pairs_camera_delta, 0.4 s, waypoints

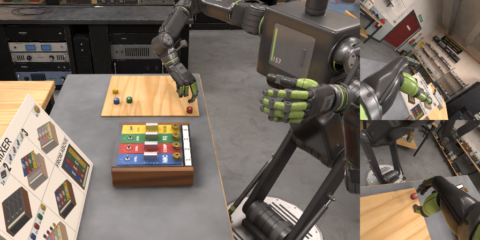R 23 -89 1421, 0 83 56, 75 37 -55, 36, tips 15 21 124, 23 72 125, 7 72 125, -10 40 66, -22 39 60. L 188 -70 767, -95 -25 18, 28 -41 87, 96, tips 15 12 123, 21 -106 124, 4 -106 125, -13 -107 122, -28 -104 102. Base. Camera 782, 2 -83 -55

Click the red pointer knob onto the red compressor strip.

R: position x=+12 y=+22 z=+0 rotation rx=+0.1 ry=+0.1 rz=+0.1 grip=-6 thumb thumb_x=+0 thumb_y=+5 thumb_z=+0 index index_x=+0 index_y=-5 index_z=+0 middle middle_x=+0 middle_y=-4 middle_z=+0 ring ring_x=+0 ring_y=+0 ring_z=+0 little little_x=+1 little_y=+1 little_z=-1 | L: position x=+0 y=+0 z=+0 rotation rx=+0.0 ry=-0.1 rz=+0.1 | base forward=+0 left=+0 turn_left=+0.0
